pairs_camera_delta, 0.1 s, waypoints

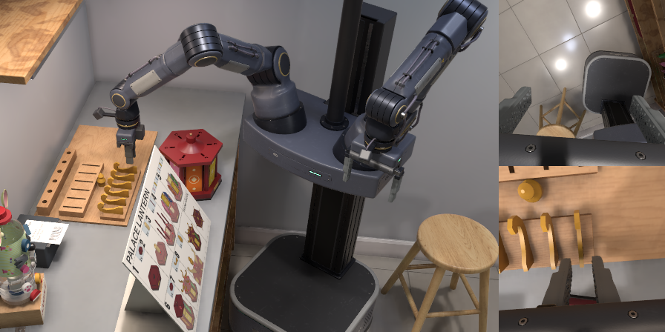R -357 -28 1965, -4 78 62, 8 -62 78, 22. L 286 48 1551, -5 78 62, -82 -39 43, 110. Base. Camera 1292, 5 -78 -62

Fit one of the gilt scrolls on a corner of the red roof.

R: position x=+0 y=+18 z=+12 | L: position x=+0 y=+0 z=+0 rotation rx=+0.0 ry=+0.0 rz=+0.0 | base forward=+0 left=+0 turn_left=+0.0
